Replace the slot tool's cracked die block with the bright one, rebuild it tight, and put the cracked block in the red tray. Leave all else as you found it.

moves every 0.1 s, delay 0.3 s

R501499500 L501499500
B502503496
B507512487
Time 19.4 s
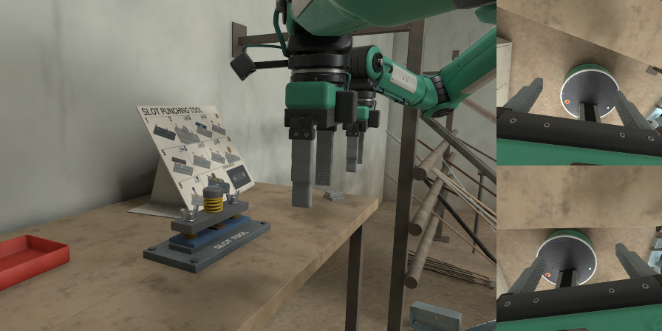C509 R562531454501600500537500593110e633490513 L525524364501600500537500593110e526477272

B514524475
B521535463
B526544454
B531550447
B533553443
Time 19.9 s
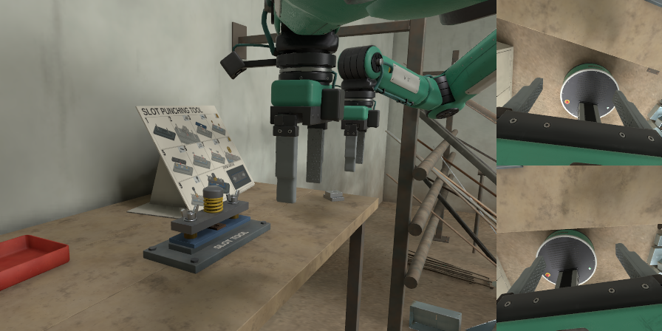C509 R562531454500600499542500591110e634490510 L519523366501600499542500591110e518477273

L502499500 B535554440
B532552443
B529547449
B524539458
B518530468
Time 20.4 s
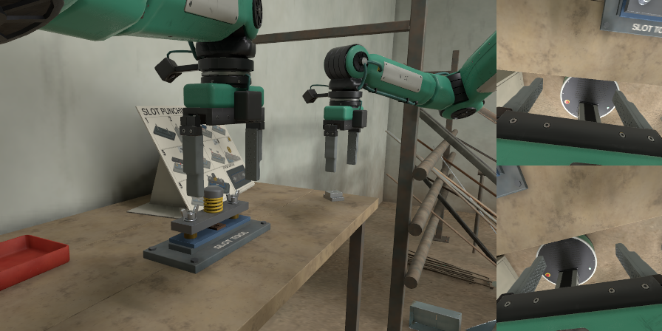C509 R554531452501600499559500581110e637490493 L495524374501600500559500581110e478477283

B511519480
hold
hold
hold
hold
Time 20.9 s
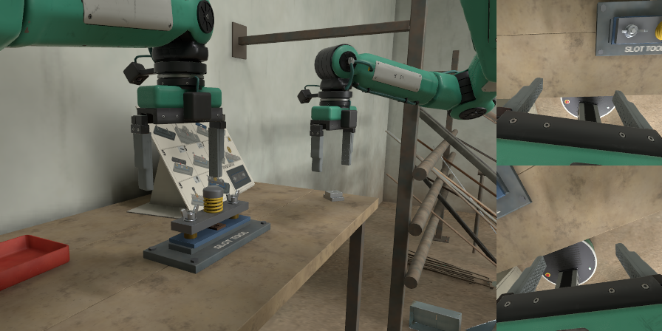C509 R549531452501600499568500573110e637490481 L481524382501600499569500573110e450477296

hold
hold
hold
hold
R487501497500498500460 L502503509500498500460
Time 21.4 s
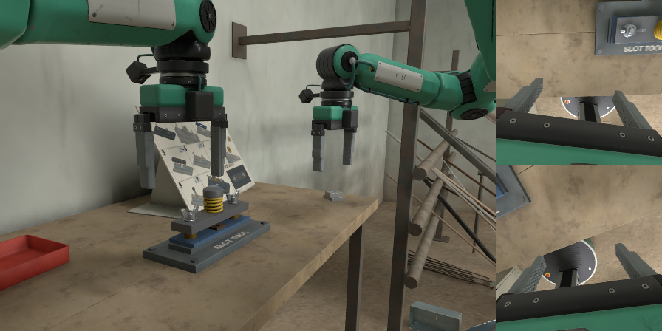C509 R550531452501600499568500573110e637490481 L482524382501600499568500573110e449477296

R471504494500496500460 L503508519500496500460
R457507492500495500460 L503513528500495500460
R450508491500494501500 L503515532500494500460
R448508490500493501500 L504515535501493501460
R448507490501493501460 L506515535501493501460
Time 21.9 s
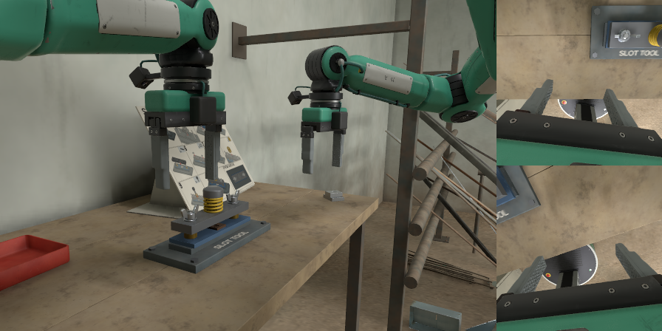C509 R544531451501600499566500575110e631492481 L482526386501600499566500575080e450478300

R448507489501493501460e448504485 L506515535501493501460
R449507490500494501460e451503483 L505514533501493500468
R456507491500495501461 L504512528501494500500
R468505493500496501500 L503509521500496500500
R483501496500497501500 L502504512
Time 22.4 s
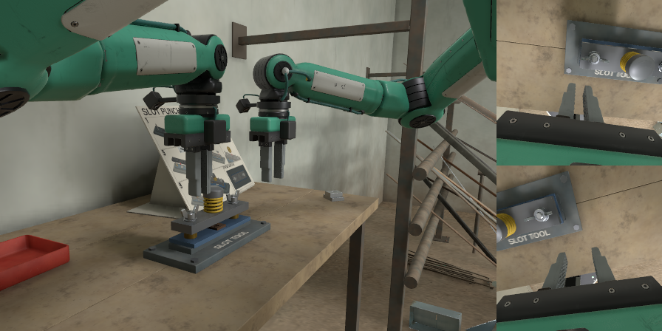C509 R514537445501600500556500583029e604495475 L484535406500600499556500583003e454485317

R495499499
L501499499501500501500
R501499499
L501499499
hold
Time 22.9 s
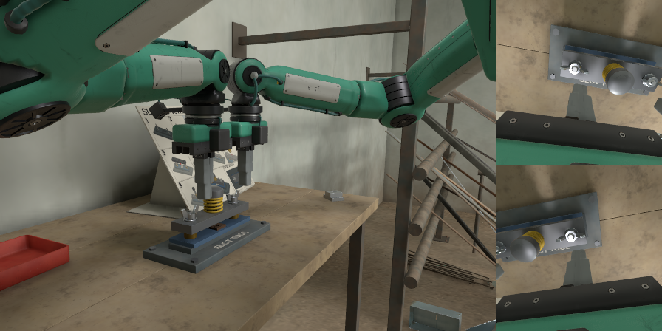C509 R502538443500600499551500586000e591494471 L484538414500600499552500586000e457488326

hold
hold
R502499499 L501498499
L501498499
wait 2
R500505500501500500500 L500506500
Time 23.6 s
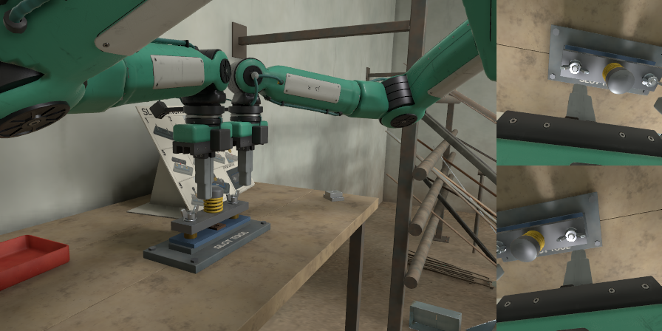C509 R502538443500600500551500586000e591494471 L485538414500600500551500586000e457488326

R500510501 L500512500
R501513502 L501515501
R501512505 L501513505
R494508517 L494507517
R483502525e488495498 L484501525
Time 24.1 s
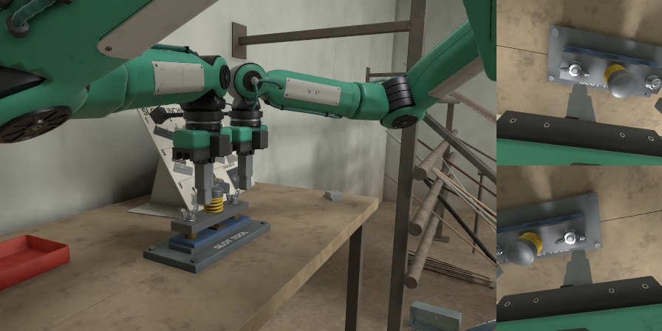C509 R502541443500600500551500586000e591495470 L484542414500600500552500586000e457489325

R471499513 L471499514e497490508
R465499494 L464499494
R476498472 L474499472
R495497460 L495498460
R520497466500499501500 L520498466
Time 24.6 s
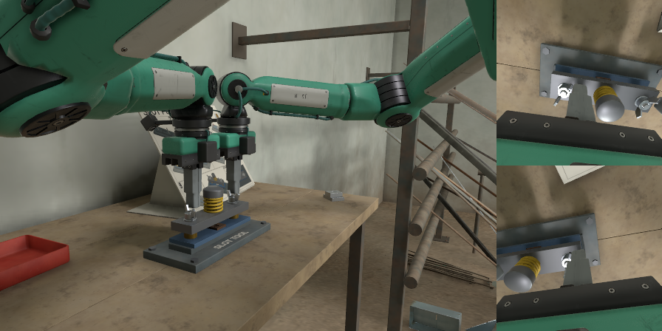C509 R496544450500600500551500586000e587494469 L478545421500600499552500586000e459488330

R537498483e527513507 L537498483
R538499510 L538499510
R525499531 L527499531
R501500538 L503499538e508497537
R479500532 L480499532
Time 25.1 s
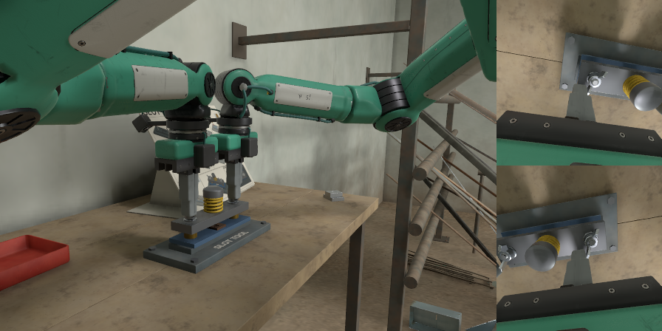C509 R499544437500600501550500586000e586496466 L481544408500600500551500586000e456489318

R466499509 L465498509
R464498487 L464498487
R480497467e476504483 L479498467
R501497459e493510488 L500499460
R524498470e514511500 L523499471
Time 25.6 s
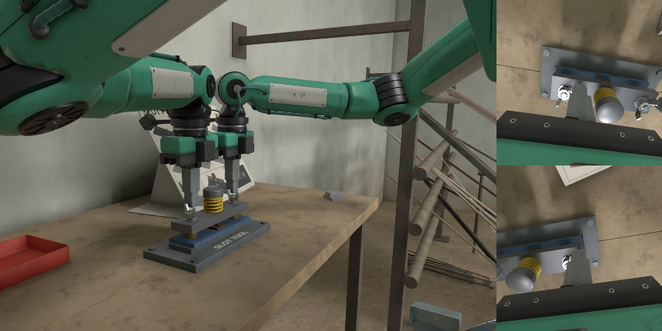C509 R493544450501600499551500586000e586493469 L475544420500600499552501586000e458488330

R538498490e529509510 L538498490
R535499517 L536499515
R521500534 L522499534
R496500537 L497499538
R474499527 L475499528e501491521
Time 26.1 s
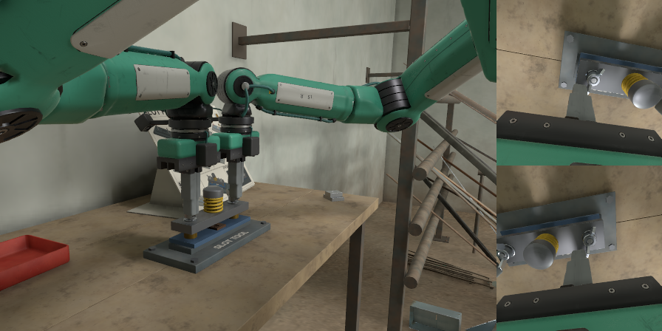C509 R499543438500600500550500586000e587496467 L481544408500600500551500586000e456489319

R464498504 L464498504
R466498481 L465498481
R486498464e481505484 L485498465
R507497461e499511490 L507499461
R528498474 L529499475
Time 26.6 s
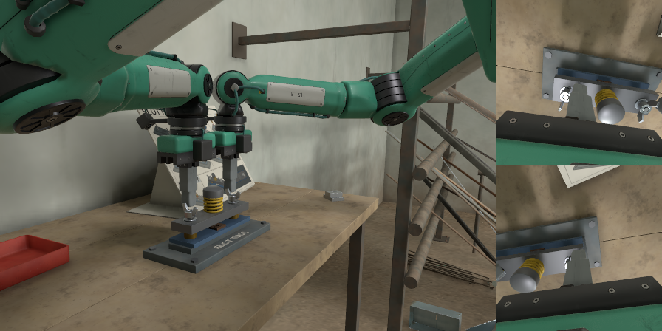C509 R492544449501600499551500586000e585493469 L474544420500600499552500586000e458487330

R540499495 L539499495
R533499521 L533499520
R515499537 L516498536
R490500536 L492498537
R470500522e475493493 L471499523
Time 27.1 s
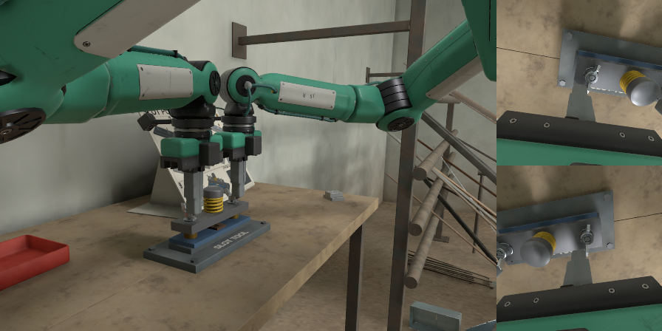C509 R500543438500600500550500586000e588496467 L482544409500600500551500586000e456489320

R463499498e465496484 L463499498e492490493
R469498476e468499481 L468499476
R491497462e485505487 L490498463
R513497462e503510495 L513498462
R532498480 L533499480
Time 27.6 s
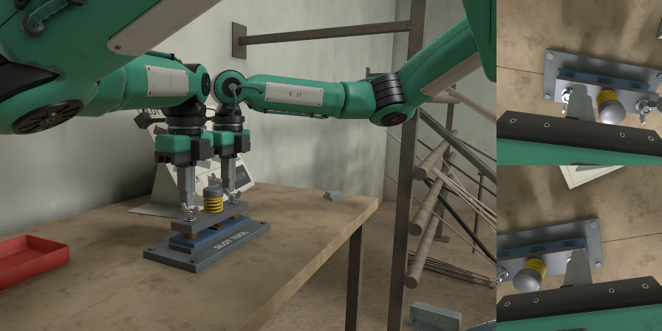C509 R491544448501600499551500586000e584493468 L474544419500600500551500586000e458487329

R540499502 L540499502
R529500526 L530499525
R510500538 L511499537
R486500532 L486499531
R470498516e474493491 L470498516
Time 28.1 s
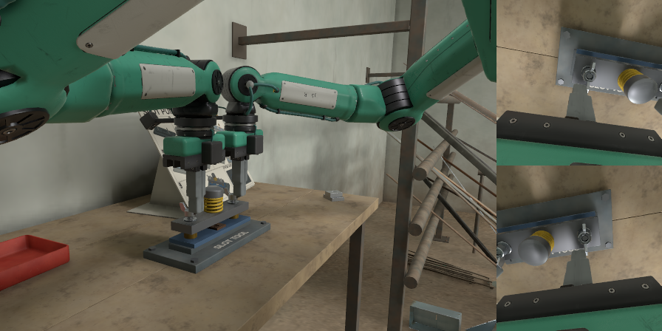C509 R501543439499600500550500586000e589496468 L483543410499600500551500586000e456489320

R475490501 L475491502
R490484494 L491485495
R501487495 L501487495
R503494498
hold
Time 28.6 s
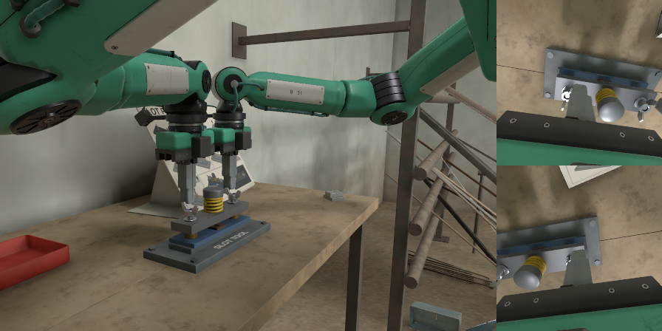C509 R493541450501600500551500586000e585492469 L475541420500600500552500586000e458487330

L500499501
hold
hold
hold
R501498499
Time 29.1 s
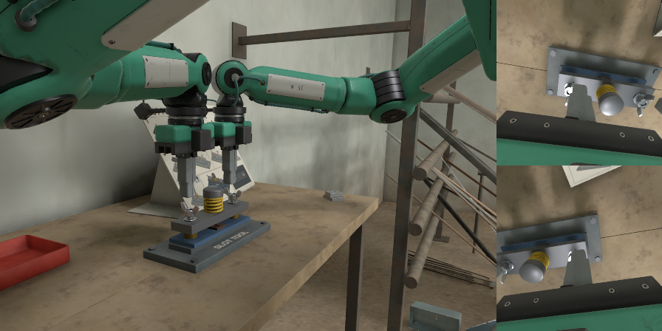C509 R493539449500600500551500586000e585491469 L476539419500600500552500586000e457486329

hold
hold
hold
R505500491500506500534 L505500491500507500534
R508502484500512500500 L508502483500513500500
R507507486500510500500 L507506485500511500500
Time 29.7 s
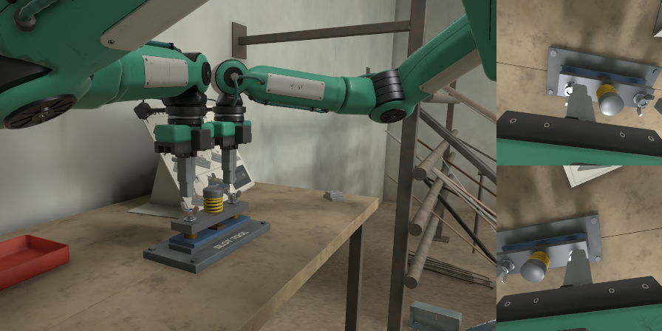C509 R493539449500600500551500586000e585491469 L476539419500600500551500586000e457486329

R504512492 L504511492500506500500
R502515497500501500500 L502515498
R501514500 L501515500e502503501
R501509500 L501509500
hold
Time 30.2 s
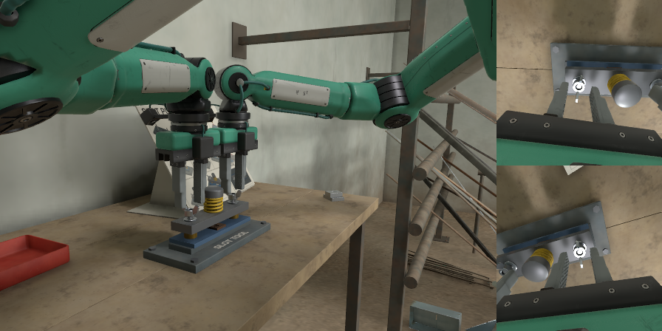C509 R496542443500600500561500580034e586494468 L478543414500600500563500577034e456487325

hold
hold
hold
hold
R501499500
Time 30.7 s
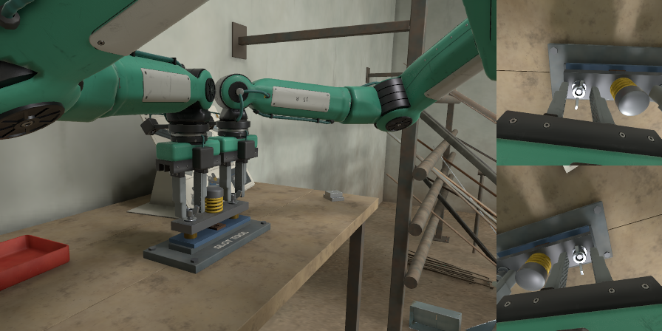C509 R496546444500600500561500579034e587496467 L478546414500600500563500577034e457488324

R501499501
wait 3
R501499499500500500466 L501499499500500500466
hold
hold
L501499500
R501498500500499500500 L501498500500499500500
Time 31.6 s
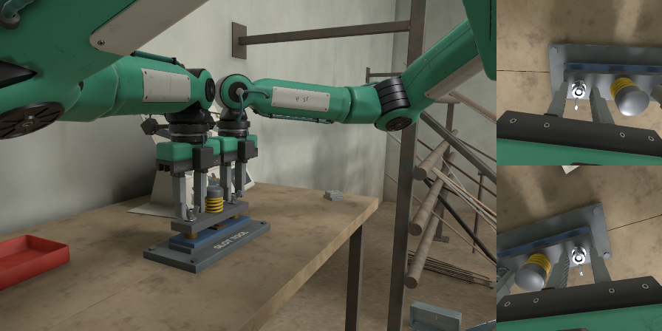C509 R496546444500600500561500579022e587496467 L478546414500600500563500577028e457488324

R501497500500497500500 L501497500500497500500
R501496500500496500500 L501496500500496500500
R501496499500497500500 L501496499500497500500
R502490500500498500500 L500490499
R502480501e499496503 L499479497500499500500
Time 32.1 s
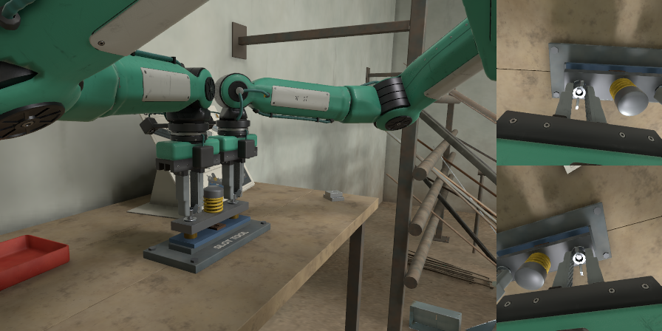C509 R496545444500600500559500581019e586495467 L478546414500600500561500579019e457488324

R507474510500499501500 L495474489500498500500
R516476524500498500500 L486477475500497500500
R523485536500497500500 L479485464500496500500
R526495541500496500500 L475496458500495500500
R525509538500496500500e527499511 L477511461500495500500e495495460
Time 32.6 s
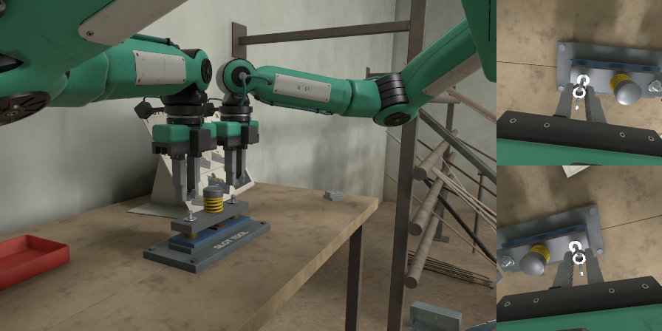C509 R497538446500600500556500583019e587493469 L477539413500600500559500581019e455485323

R520525531 L481526468500496500500
R514539521501499500500 L487538478
R507545511 L494546489
R503545503 L499545497
R501539500500500500500 L501539500
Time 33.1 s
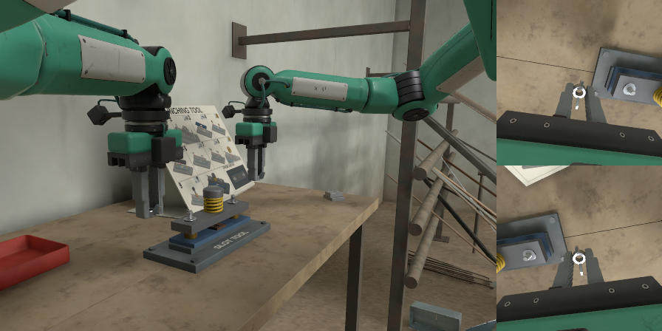C509 R509542466500600500551500586019e601491477 L465542392500600500552499586019e452483302

R501529499 L501528500
R501519499e498510493 L501519499
R502511499 L501511499
hold
L501500500
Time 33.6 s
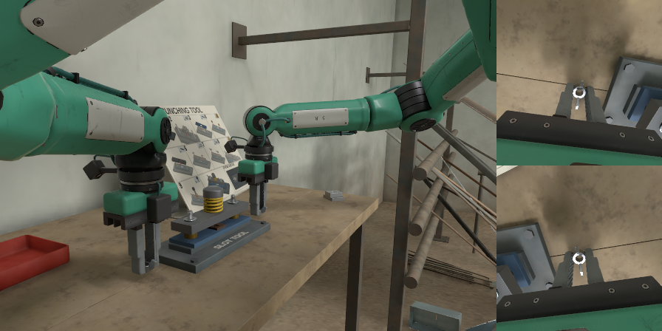C509 R509561468500600500551500586019e603497474 L464562391500600500552500586019e456490300

R500499500
hold
L501499500
R501499500
hold
hold
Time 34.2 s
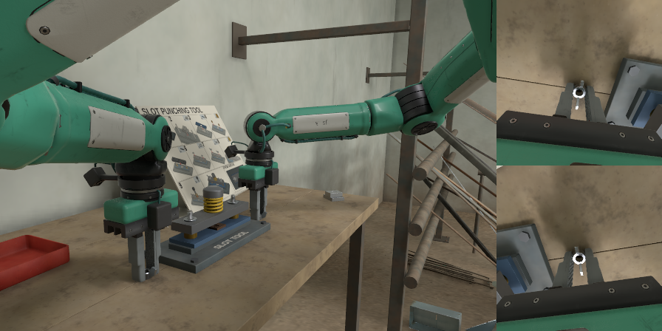C509 R510564467500600500551500586019e603499472 L464564391500600500552500586019e456492300

R501499499500500500527 L501499499500500500540
L501499499500500500540
L500499499500500500532
R501499500
L501499500
hold
R501495500 L501494500
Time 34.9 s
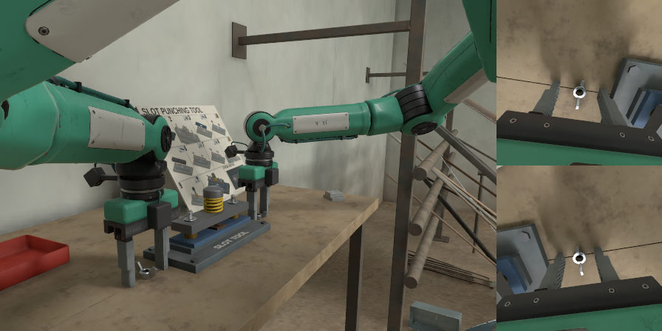C509 R510564467500600500551500586046e603499472 L464564391500600500552500586059e456492300

R501486500 L501481500
R501474499 L502467503
R501464499 L507457509
R501462500 L510458514500504500500
R502470502 L511472514499513500500
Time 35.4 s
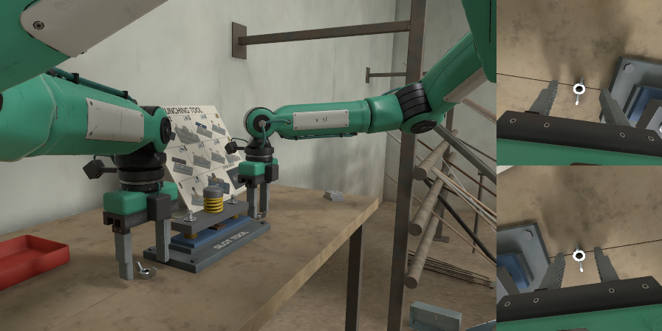C509 R510561468500600500551500586046e603498473 L464560391500600500552500586065e456491300

R503480503 L510485515499524500500
R503491502 L514492521500535500500e497492526
L519494528500543500500e499491535
L522494534500545501500
L525495537500545501500
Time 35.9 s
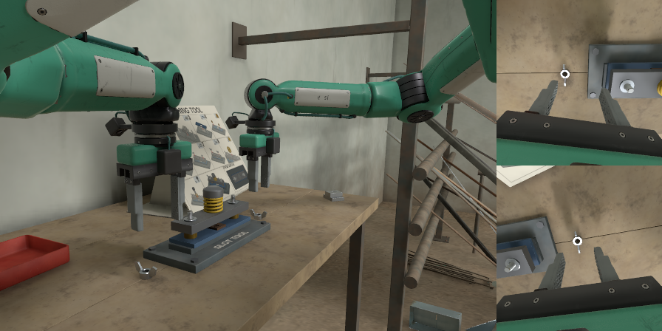C509 R510546469500600500551500586046e604492477 L468545398500600500571500570065e453486306

L525496538500546500500
L524497537500546500500
L524497536500545500500
L521501531500539500500
L514514520500525500500
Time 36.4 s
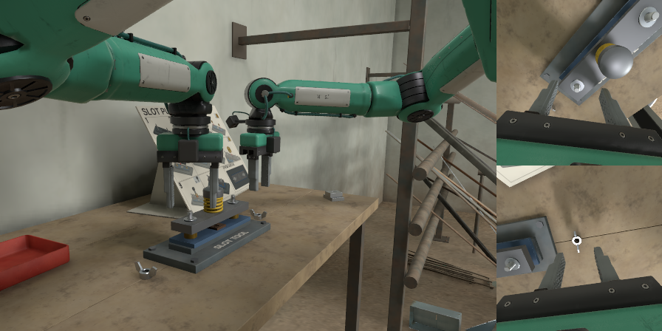C509 R510546469500600500551500586046e604491478 L480543417500600500600500495065e454482326

L507523510501511500500e508506513
R500498499 L502522502
L500513499
L501506499
L501501499500500501500
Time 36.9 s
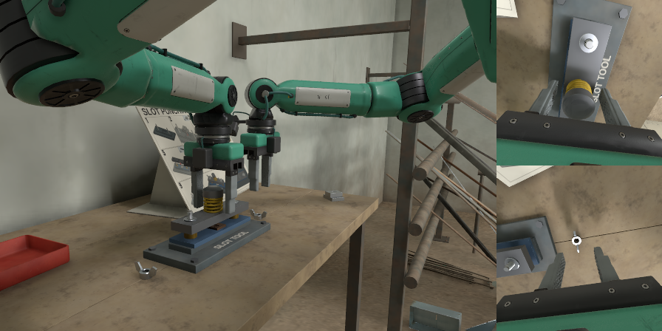C509 R510546469500600500551500586046e604491478 L487550429500600499586499449065e459482342

hold
L500499499500500500500
hold
hold
R500499498
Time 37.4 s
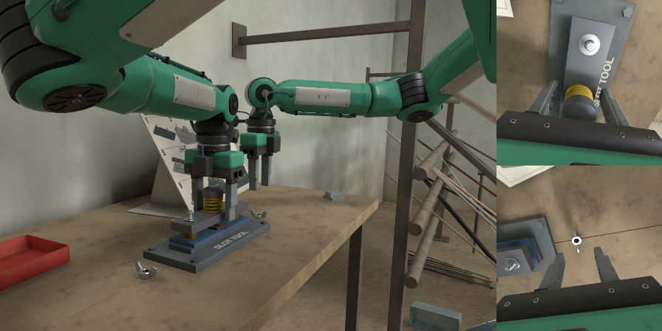C509 R510546469500600500551500586046e604491478 L487552429500600500586500449065e460483342

L501499499
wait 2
R500499499 L501499499500500500460
L501499499500500500460
L500499499500500500460
L500499499500500500490
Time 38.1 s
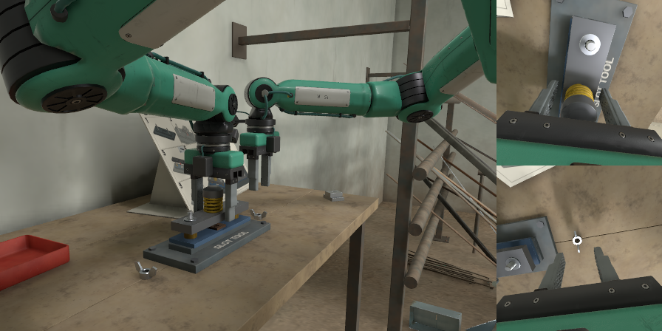C509 R510546469500600500551500586046e604491478 L487552429500600500586500449065e460483342

L500495499500500500490
L500486499500500500490
L500475499
L501466499
L504463494
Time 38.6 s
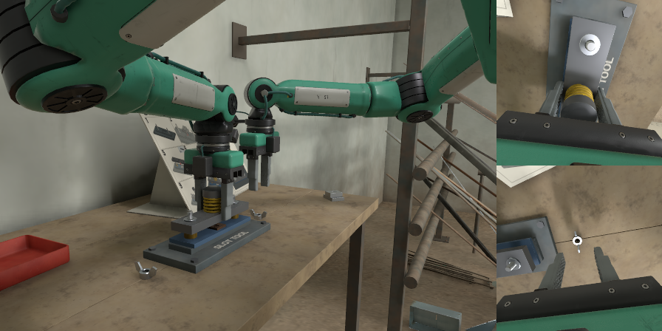C509 R510546469500600500551500586046e604491478 L487552429501600499586499449048e460483342

L509474481
L513489468
L518503458
L520509454e493508469
L521512453e495508469
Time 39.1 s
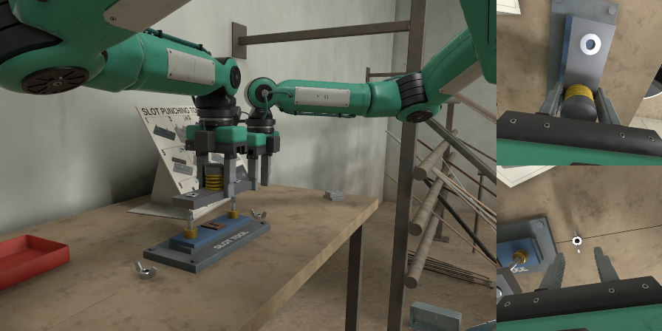C509 R510546469500600500551500586046e604491478 L489540425500600499586500449048e457479340

L520515456500500500500e497510471
L516524465e501513477
L511531475e504515484
L506530488e506513493
L502524496e506510499
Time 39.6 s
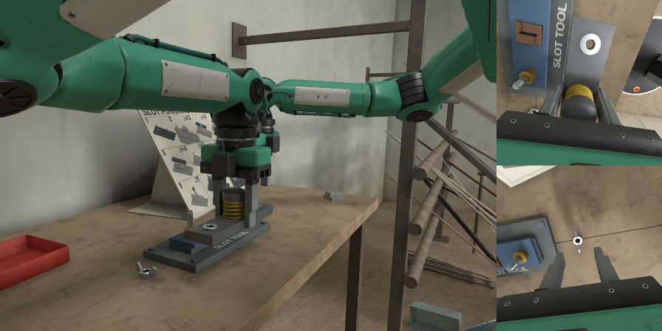C509 R510546468500600500551500586046e604491478 L499548402500600500586500449048e454484323

L501516500e504507501
L501509499e503504501
L501501499e501501502
Le500499502
hold
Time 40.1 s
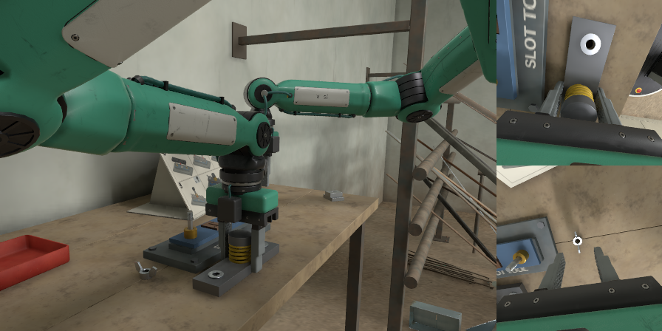C509 R510546469500600500551500586046e604491478 L501564397501600500586499449048e457491318

hold
L501495499
hold
hold
hold
L501495499
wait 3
L501499499500500500526
hold
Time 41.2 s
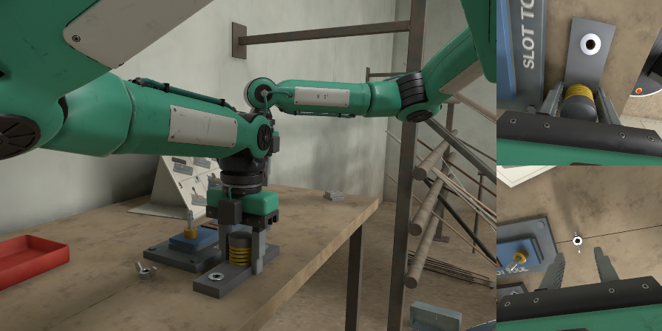C509 R510546469500600500551500586046e604491478 L502564397500600500586499449048e457491318

hold
hold
L500499499
L500488499
L500473500
L498458505
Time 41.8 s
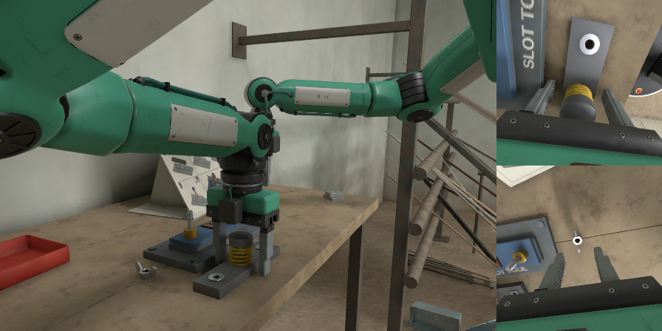C509 R510546469500600500551500586046e604491477 L502564397500600500586499449074e457491318

L495451512
L490458526
L484470539
L480484548
L479495550e508491538
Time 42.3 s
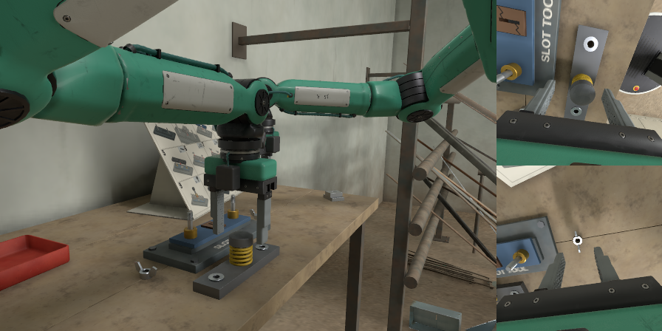C509 R510546468500600500551500586046e604491477 L500548400500600500586500449074e454485320

L481509546
L484522538
L490534523
L496539508
L500534500
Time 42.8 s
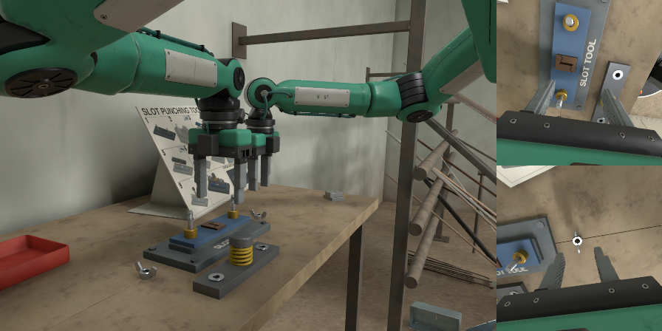C509 R510546469500600500551500586046e604491478 L490542423501600499586499449074e457480337

L501523497
L500510498
hold
hold
hold
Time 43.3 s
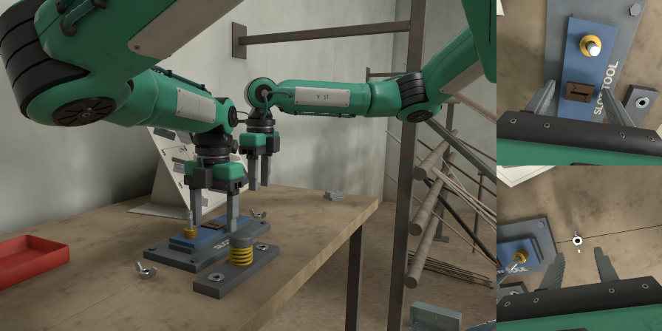C509 R510546469500600500551500586046e604491478 L487559430501600499586499449074e462487342

hold
hold
hold
L500500499
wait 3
L501499499500500500460
L501499499500500500460
L501499499500500500460
L501499499500500500490
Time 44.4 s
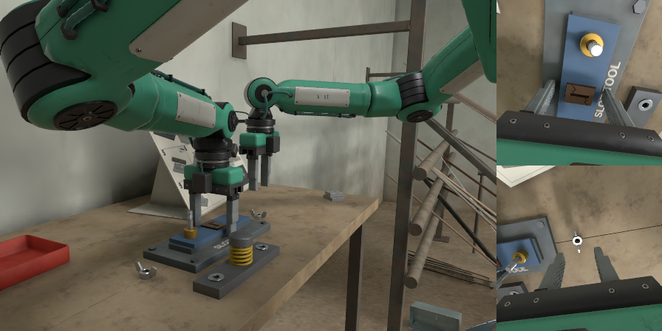C509 R510546469500600500551500586046e604491478 L487560429500600500586500449074e462487342

L500494499500500500490
L501484499500500500490
L500473499
L501466499e492483502
R500493496 L501463499
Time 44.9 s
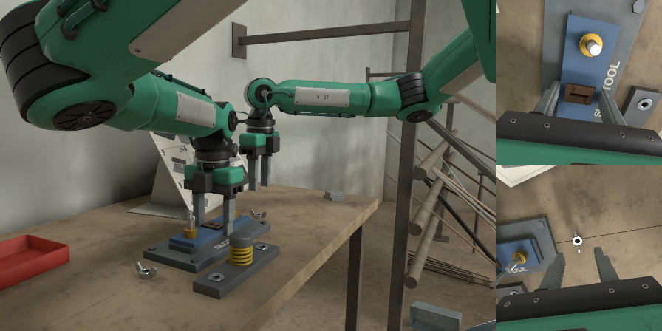C509 R510546469500600500551500586046e604491478 L487559429501600499586499449058e462487342

R496483491 L500462499
R489479481 L495468491
R481486466 L485481474
R474495454 L476492461
R471499450e464508479 L473499455
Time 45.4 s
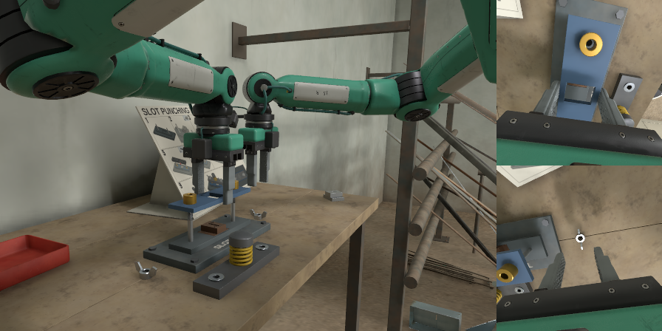C509 R509542466500600500551500586046e603491478 L487542429500600500586499449058e458480342

R471499451e463508477 L472500454
R472499452e464506476 L473500455500500501500
R475505456e466506475 L475500457
R478516462 L476500459
R485528472 L478500463
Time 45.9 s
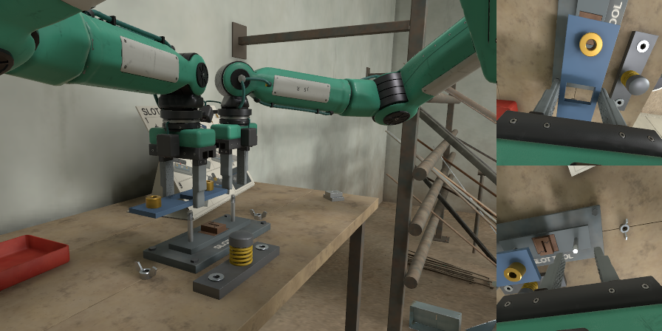C509 R495540443500600500551500586046e587492470 L474541408500600500586500449058e451477322

R494534487 L484499472
R500533497 L490498482
R502525501 L497497493
R502515501
hold
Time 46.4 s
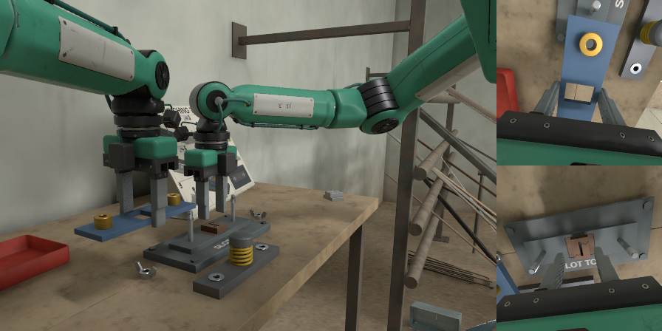C509 R486552428501600501551499586046e575497459 L463542389500600500586500449058e448474300

R501500500
hold
hold
hold
hold
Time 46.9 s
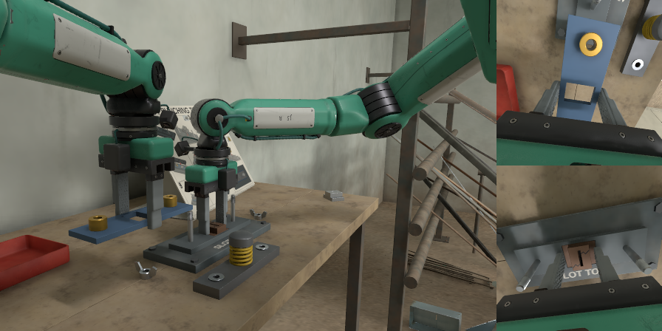C509 R486558428500600500551500586046e576499457 L462542388500600500586500449058e448473298

R503498501 L502497501
hold
R503499501
R502499500 L502496500
hold
R501499499500500500460
R501499500500500500460
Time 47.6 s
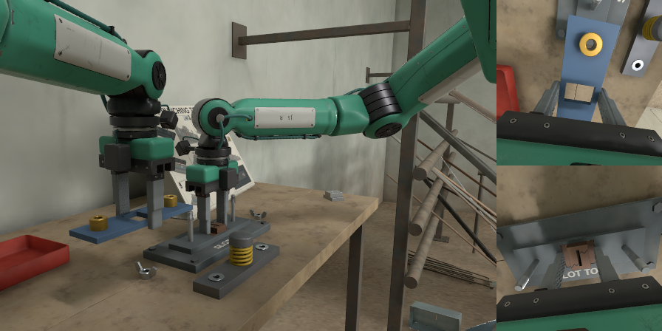C509 R487558429500600500551500586046e576499458 L462542389500600500586500449058e448474298

R502499500500500500460e500503497
R502499500500500501490
R502498500500500501490
R501491500500500500490
R502481500
